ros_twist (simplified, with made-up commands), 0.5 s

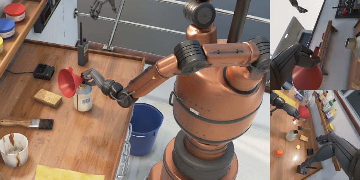R 381 -369 375, 0 0 -100, 100 0 0, 81, tips 13 -10 103, 18 89 104, 3 90 105, -11 90 102. L 590 -212 223, 63 -62 -47, 12 67 -73, 0, tips 13 -35 103, 14 -42 104, 5 -38 53, -8 -36 47. Camera 1253 985 1391, -46 -59 -66, -82 57 6

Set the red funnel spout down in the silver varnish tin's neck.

right_twist: {linear: {x: 0.000, y: 0.000, z: 0.000}, angular: {x: 0.00, y: 0.00, z: 0.00}}
right_gripper: {position: 0.081}
right_thumb: {thumb_x: 0.000, thumb_y: 0.000, thumb_z: 0.000}
right_index: {index_x: 0.000, index_y: 0.000, index_z: 0.000}
right_middle: {middle_x: 0.000, middle_y: 0.000, middle_z: 0.000}
right_ring: {ring_x: 0.000, ring_y: 0.000, ring_z: 0.000}
left_twist: {linear: {x: -0.046, y: -0.089, z: 0.031}, angular: {x: 0.26, y: -1.55, z: -0.08}}
left_gripper: {position: 0.000}
left_thumb: {thumb_x: 0.000, thumb_y: 0.000, thumb_z: 0.000}
left_index: {index_x: 0.000, index_y: 0.000, index_z: 0.000}
left_middle: {middle_x: 0.000, middle_y: 0.000, middle_z: 0.000}
left_ring: {ring_x: 0.000, ring_y: 0.000, ring_z: 0.000}
